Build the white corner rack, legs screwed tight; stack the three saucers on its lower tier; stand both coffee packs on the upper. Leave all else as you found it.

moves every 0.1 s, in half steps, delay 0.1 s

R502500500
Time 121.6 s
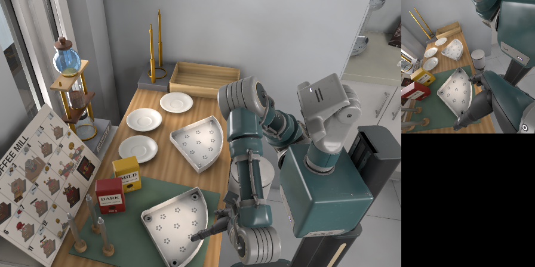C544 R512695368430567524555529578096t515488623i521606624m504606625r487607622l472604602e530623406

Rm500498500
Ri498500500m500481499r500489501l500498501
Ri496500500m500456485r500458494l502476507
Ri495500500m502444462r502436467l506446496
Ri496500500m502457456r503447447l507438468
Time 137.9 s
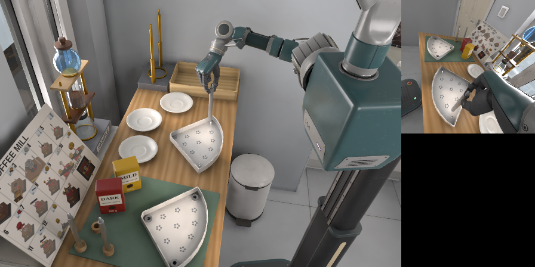C544 R519698518516597480421500439003t517533624i517558625m506545563r490543556l478542551e603654510

R516508519500500502500
R523514524497500503500
R520520519
R512516511
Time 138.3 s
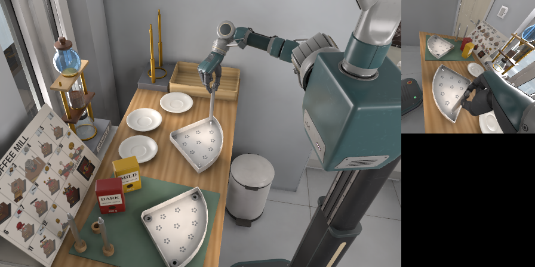C544 R522700522514597478421498439003t517533624i517558625m506545563r490543556l478542551e603655509

R503508503
hold
hold
hold
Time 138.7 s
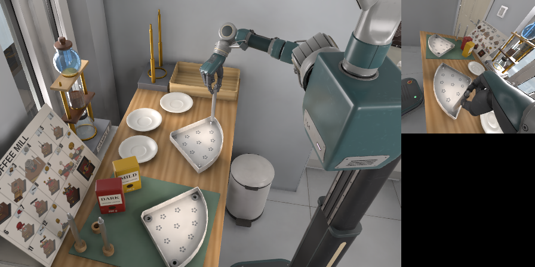C544 R523702523514597478421498439003t517533624i517558625m506545563r490543556l478542551e603655509

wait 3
R499498498
hold
hold
Rt501516495
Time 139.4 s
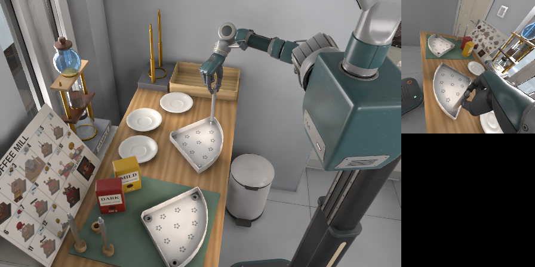C544 R523702523514597478421498439003t517533624i517558625m506545563r490543556l478542551e603655509

hold
R501500496
R499502496
R499504498
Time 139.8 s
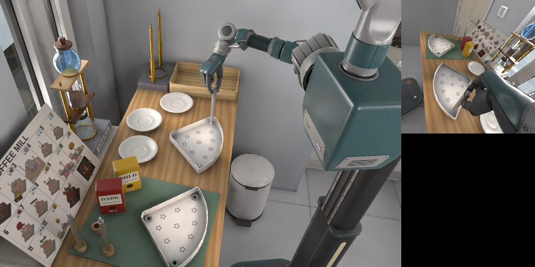C544 R523702523514597478421498439003t516533624i517558625m506545563r490543556l478542551e603655509

R499506498
R500508498
R501510496
R500510498
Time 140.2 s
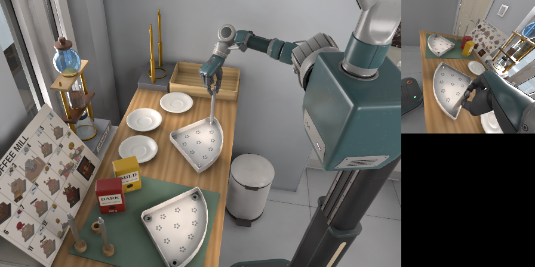C544 R523704523514597478421498439003t516533624i517558625m506545563r490543556l478542551e603655509

R500510498
R500510498
R501510496
R501508496
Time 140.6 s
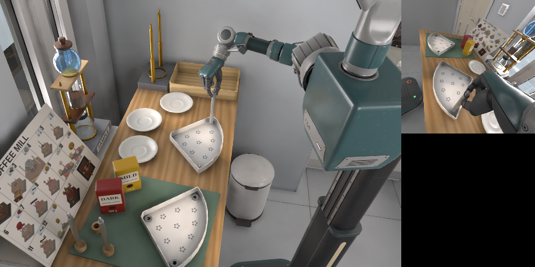C544 R523706523514597478421498439003t516533624i517558625m506545563r490543556l478542551e602656509

R500508498
R500508498
R500508498
R500498498
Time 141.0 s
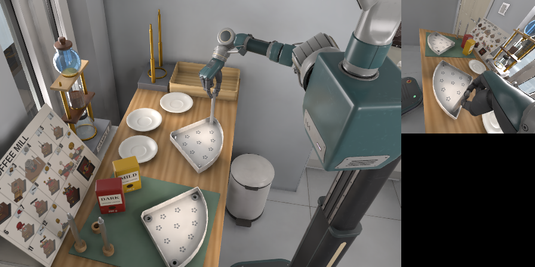C544 R523707523514597478421498439003t516533624i517558625m506545563r490543556l478542551e602656509

hold
hold
hold
hold
hold
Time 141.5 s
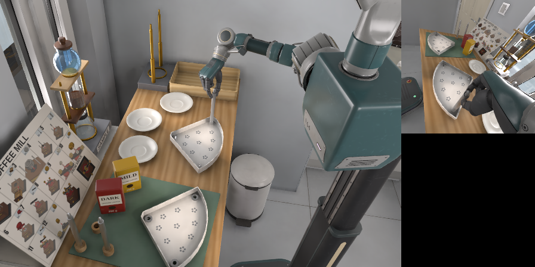C544 R523707523514597478421498439003t516533624i517558625m506545563r490543556l478542551e602656509

R502498499500522502500
R504498499500548500500
R508498500500578500500
R508498500500598500500
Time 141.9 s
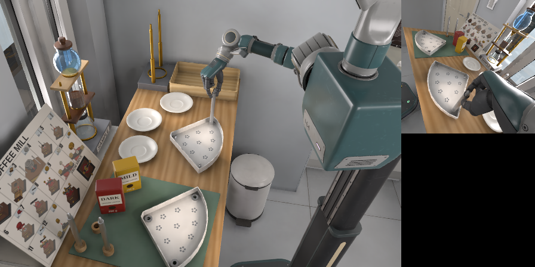C544 R523707523509597476410498457003t516533624i517558625m506545563r490543556l478542551e606658506

R511500499500610500500
R511500497498614500500t503515495
R509500496498614500500e551540414
R505502495500614500500e518564404
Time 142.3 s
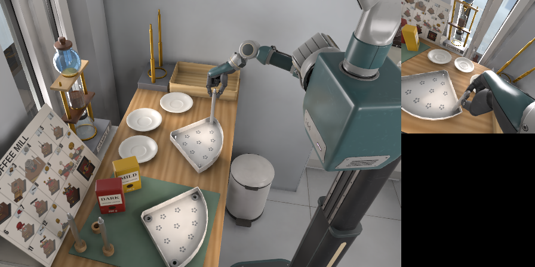C544 R524707523488596477408498540003t516533624i517558625m506545563r490543556l478542551e625666487

R504502493500614500500
R504502491500614498500
R502504490499616498500e426584417
R501504490499616498500e420562457
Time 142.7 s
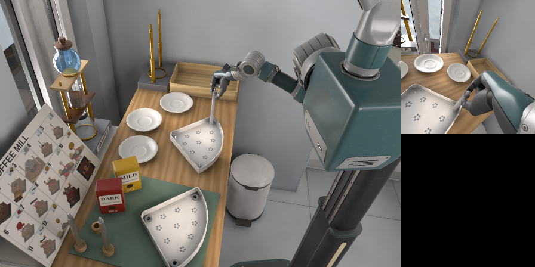C544 R524707522475596490454497589003t516533624i517558625m506545563r490543556l478542551e622680470

R499504489499614498500e406550480
R499504489499614498500e384548485
R499504489499616498500e358546480
R497502489497614495500e348534480
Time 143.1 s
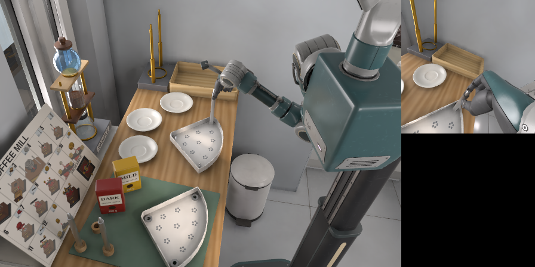C544 R524707522475596513541498591003t516533624i517558625m506545563r490543556l478542551e597693461

R494502490497604495500e344522471
R494504492497594497500e327512433
R496504491497588497500e318496412
R495504488497580497500e326474423
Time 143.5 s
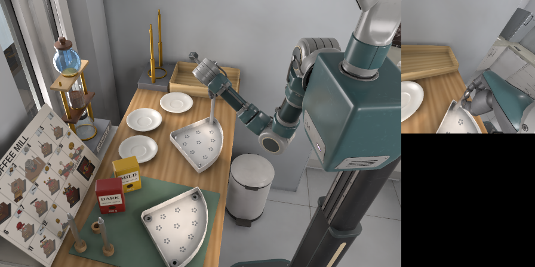C544 R524707522486596524586499552003t516533624i517558625m506545563r490543556l478542551e573697454

R496504491497562495500e369466454
R498504493497534497500e431478480
hold
hold
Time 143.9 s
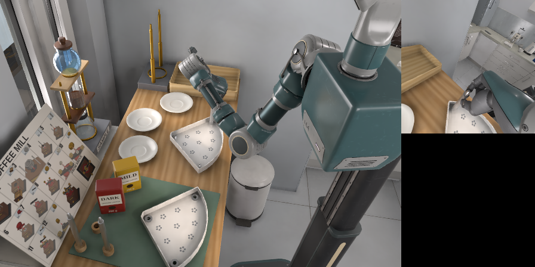C544 R523706522497596527598499517003t518534624i517558625m506545563r490543556l478542551e547692442

R500504498498498501500t501512496i501488496e492498498
R498504500498492501500t500505499i500495499e488496489
R500504500498470501500t500499500i500501500e508502477
R501504502497444503500e548518483
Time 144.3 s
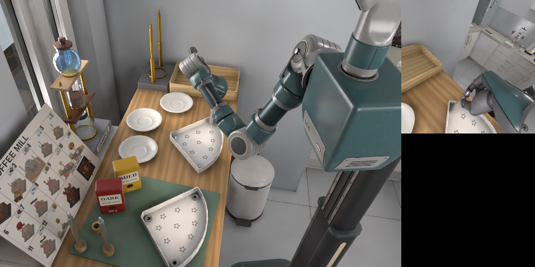C544 R523706522495596526598499520004t518533624i516559626m506545563r490543556l478542551e546692441

R505504505497418503500t500497500i501501499e599532498
R507502506500398502500t500497500i500501499e635534514
R507500506500388500500t500496500i500502500e646524519
R507498504501388502500i500502500e643512524
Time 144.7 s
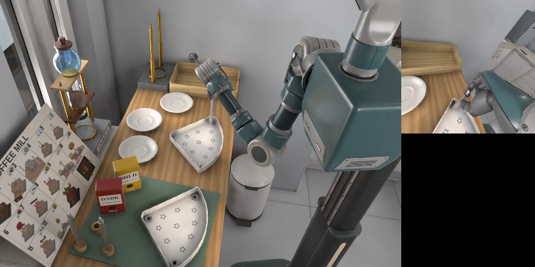C544 R523707522481597518570500572008t518531624i517562625m506545563r490543556l478542551e563697439

R505498505501388502500e641498538
R503498505501388502500t499499500i499501500m500499504r500498504l501498502
R502496507500388502500i499501500m500499506l501498503
R500496506500388502500t498500500i499501500m500499507r500499503l501497503
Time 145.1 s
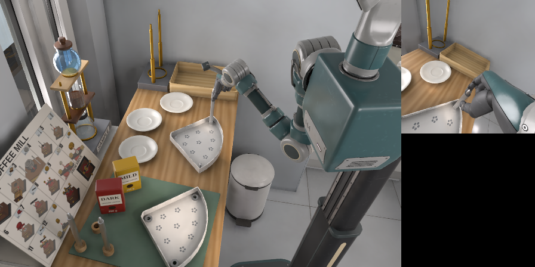C544 R523707522475597497490500599011t517528624i516564625m506544566r490541558l479540553e597695450

R500496508501386502500r500500502l500500502
R499496506501386504500t499500500m500499503r500500502l500500502
R497496505499388504500m500500502l500501504
R495496505500388502500i499500500m500500502r500500502e530426619
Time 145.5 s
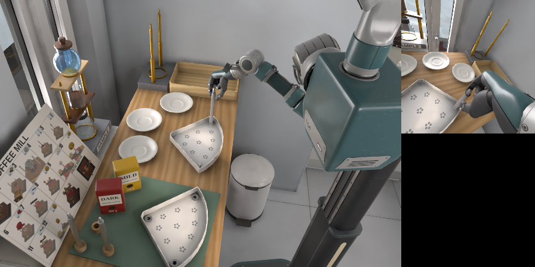C544 R524707522484597480422500563011t516528624i516565625m506543571r490541561l478540556e616682471

R493496504500388502500t499500500m500500502r500500502
R491496502500388502500m500500502r500500502
R490496499500388502500r500500502l500499501
R490496498501390502500m500501502r500500502
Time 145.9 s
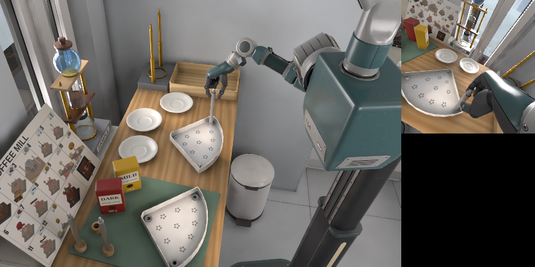C544 R523707523500597474400500500011t515528624i515566625m507543573r490541563l478540558e615673488

R491496496501402502500r500500502
R495496495500422502500l501500501
R499496498500454500500r500499501
R500498498500482500500r500499501
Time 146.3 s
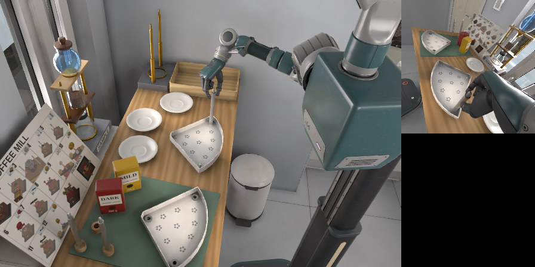C544 R523707523515597479420499440011t515528624i515566625m507544574r490541565l479539559e600663505

hold
hold
hold
hold
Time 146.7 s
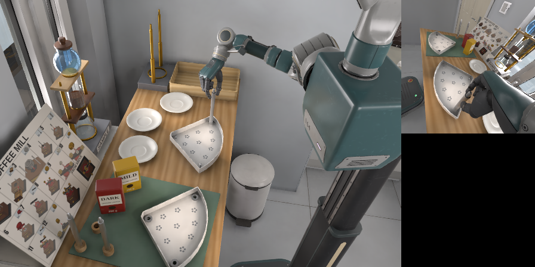C544 R523707523515597479421499439011t515528624i515566625m507544574r490540566l479539560e600663505

Rt500502500i500498500
R498500500t500504500i501495500
Rt500504500
Rt500504500i501495500
Rt500504500i500495500
Rt500499500i500499500
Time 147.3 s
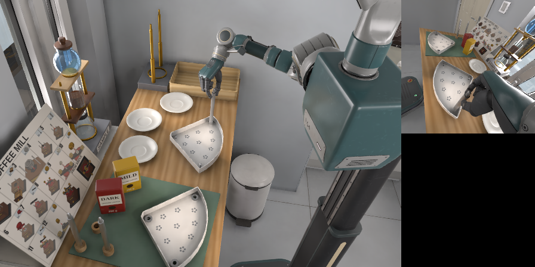C544 R522707523515597479421499439005t515532624i516561626m507544574r490540566l479539560e600663505

Rt500505498i500495498m500500499r500500499l500500499
Rt501511496i502489496m500500497r500500497l500500497
Rt502516495i503486495
R501498496500504500500m500500497r500500497
R503498497500522500500i502486495m500500497r500500497l501501497
R505498497500544500500m500500497
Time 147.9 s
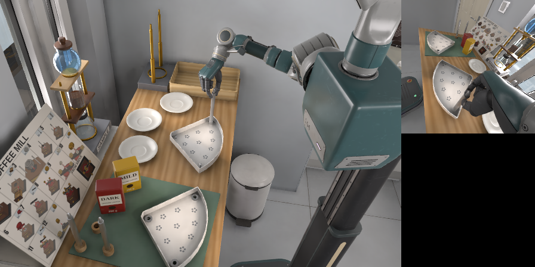C544 R522707523514597478418499443003t515534624i517559625m507544571r490540562l479539556e601663504

R507498496500574500500m500500497r500500497
R509500496500598498500m500500497r500500497l500500498
R511500497500612498500e566550410
R509500496500614500500m500500497r500501497l500500498e554552402
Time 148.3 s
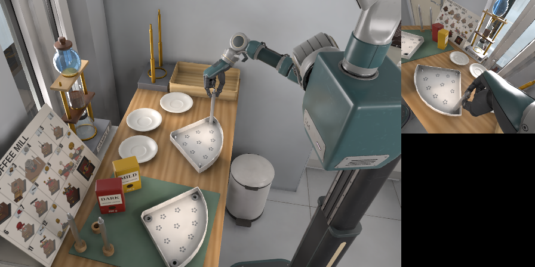C544 R523707523503597474400500491003t514534624i516559625m507544567r490540559l479540554e610669495

R507502496500614500500e532556399
R505502495500614500500t504514496m500500497l500501498
R504502493498616500500e472570392
R502504490498616500500m500501498r499501499
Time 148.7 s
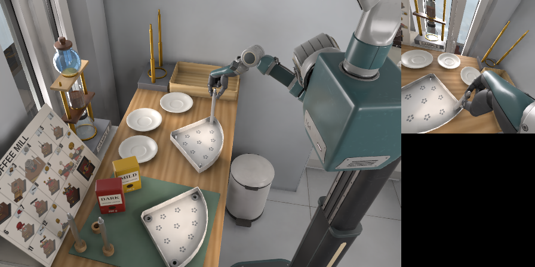C544 R524707523483596480423500564003t514534624i516559625m507544564r490541557l479541552e618679475

R501504490499614498500e419566405
R499504489499614496500e397558418
R497504489499614496500r500502499l500501500e376550427
R497504489499616498500e359540437
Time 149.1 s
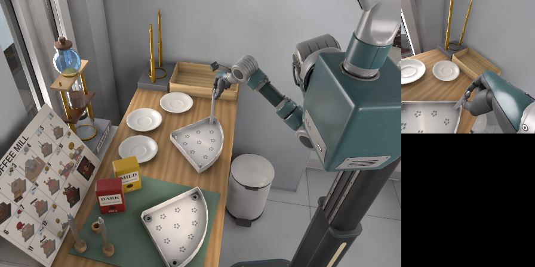C544 R524707523473596500502500600003t515534624i516559625m507545563r490542556l478541551e598695452

R495504488499614498500e353524452
R495504488499614496500e349508468
R493504488497614495500e351492485
R492504490497612495500e353480495
